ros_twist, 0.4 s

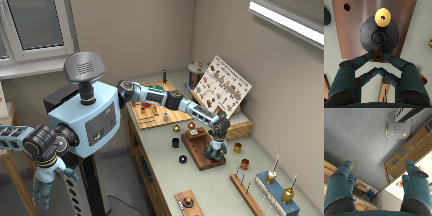R 272 -389 424, 0 0 -100, 0 100 0, 112, tips 19 -66 131, 19 66 131, -19 66 131, -19 -66 131. L 578 356 71, 0 0 -100, 56 83 0, 18, tips 19 17 130, 19 -17 131, -19 -5 127, -19 7 127. Base. Camera 854 -699 1175, -41 69 -59, 86 51 0

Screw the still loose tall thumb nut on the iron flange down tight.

right_twist: {linear: {x: 0.000, y: 0.000, z: 0.000}, angular: {x: 0.00, y: 0.00, z: 0.00}}
right_gripper: {position: 0.112}
right_thumb: {thumb_x: 0.000, thumb_y: 0.000, thumb_z: 0.000}
right_index: {index_x: 0.000, index_y: 0.000, index_z: 0.000}
right_middle: {middle_x: 0.000, middle_y: 0.000, middle_z: 0.000}
right_ring: {ring_x: 0.000, ring_y: 0.000, ring_z: 0.000}
left_twist: {linear: {x: -0.036, y: -0.014, z: 0.000}, angular: {x: 0.00, y: 0.00, z: -2.09}}
left_gripper: {position: 0.004}
left_thumb: {thumb_x: 0.000, thumb_y: 0.000, thumb_z: 0.000}
left_index: {index_x: 0.000, index_y: 0.000, index_z: 0.000}
left_middle: {middle_x: 0.000, middle_y: 0.000, middle_z: 0.000}
left_ring: {ring_x: 0.000, ring_y: 0.000, ring_z: 0.000}
cmd_vel: {linear: {x: 0.000, y: 0.000}, angular: {z: 0.000}}
